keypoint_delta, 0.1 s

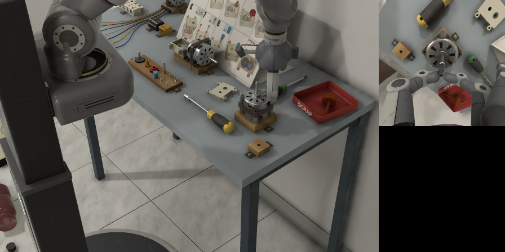R 199 944 1321, 0 100 0, 12 0 99, 8, tips 0 -17 158, 30 123 158, 0 14 160, -30 124 158. Camera 1046, -2 62 78, 100 4 0

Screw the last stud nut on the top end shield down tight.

R500500500501500505499500494t500505500i500502498m500495500r500500500
